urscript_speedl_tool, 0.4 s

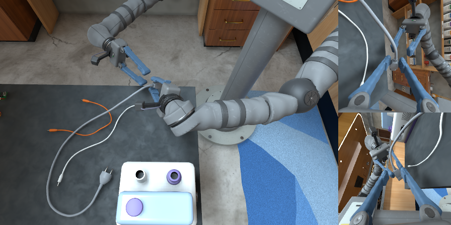R -88 618 448, 70 8 -71, -29 94 -18, 38. L -46 628 417, -34 54 77, 22 -75 62, 24. Camera 719, 1 90 44, 100 -1 0

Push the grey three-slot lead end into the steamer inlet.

speedl(in_tool([0.159, 0.041, 0.021, -1.07, 0.12, -0.20]), a=5) # right
rq_move(132) # right
speedl(in_tool([0.011, -0.058, -0.024, 0.72, -0.03, 0.98]), a=5) # left
rq_move(255) # left
